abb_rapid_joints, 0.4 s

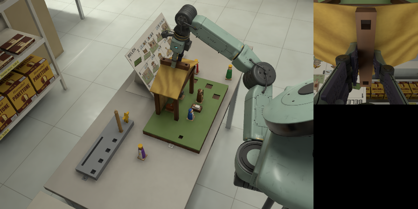R joints 81 112 -68 72 -73 105 -1, 677 -351 302, 20 1 -98, -2 100 1, 21. Torso joints 603. Base. Camera 243 557 1142, 35 -57 -74, -89 -45 -7
MoveAbsJ [81.0,112.5,-67.6,72.3,-72.7,105.1,-1.0], vmax, fine, tool0;
g_MoveTo 21.5;
Set_torso [602.8];
Set_base [0.0,0.0,0.0];

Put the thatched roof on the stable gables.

MoveAbsJ [80.7,112.4,-67.8,72.4,-73.2,104.6,-0.9], vmax, fine, tool0;
g_MoveTo 0.0;
